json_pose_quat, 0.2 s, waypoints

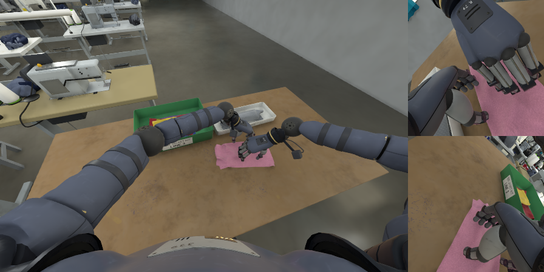R 435 -218 54, 0 2 -100, -7 100 2, 58, tips 15 11 125, 21 83 126, 4 83 126, -13 84 122, -28 86 110. L 537 -193 53, 0 -2 -100, -7 100 -2, 58, tips 15 -10 125, 21 -83 125, 4 -83 126, -13 -83 122, -28 -86 109. Base. Head 0 52. Camera 125 0 619, 61 0 -79, 0 -100 0
{"right": {"position": [0.435, -0.218, 0.054], "rotation": [0.000, 0.036, -0.999, -0.012], "gripper": 0.058, "thumb": [0.015, 0.011, 0.125], "index": [0.021, 0.083, 0.126], "middle": [0.004, 0.083, 0.126], "ring": [-0.013, 0.084, 0.122], "little": [-0.028, 0.086, 0.110]}, "left": {"position": [0.537, -0.193, 0.053], "rotation": [0.001, 0.036, -0.999, 0.008], "gripper": 0.058, "thumb": [0.015, -0.010, 0.125], "index": [0.021, -0.083, 0.125], "middle": [0.004, -0.083, 0.126], "ring": [-0.013, -0.083, 0.122], "little": [-0.028, -0.086, 0.109]}, "base": [0.000, 0.000, 0.000], "head": [-0.002, 0.909]}

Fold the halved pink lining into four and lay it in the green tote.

{"right": {"position": [0.436, -0.209, 0.037], "rotation": [0.000, 0.035, -0.999, -0.012], "thumb": [0.015, 0.010, 0.125], "index": [0.021, 0.084, 0.126], "middle": [0.004, 0.084, 0.126]}, "left": {"position": [0.539, -0.203, 0.036], "rotation": [0.000, 0.037, -0.999, 0.009], "ring": [-0.013, -0.084, 0.122], "little": [-0.028, -0.085, 0.109]}}
